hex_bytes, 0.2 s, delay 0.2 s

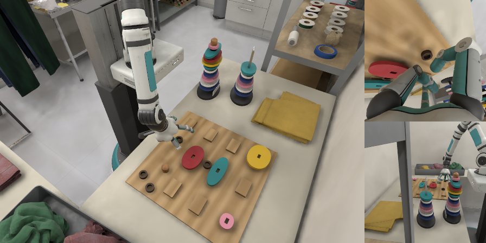R -43 773 575, 26 92 30, 62 -40 68, 121, tips 0 28 100, 26 -8 108, 52 71 146, -52 71 147, -26 -8 108. Base. Camera 842, 0 76 65, 100 0 0

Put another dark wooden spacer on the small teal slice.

8008008008008008003D2800800800800800800800800800800800800800800800800800800
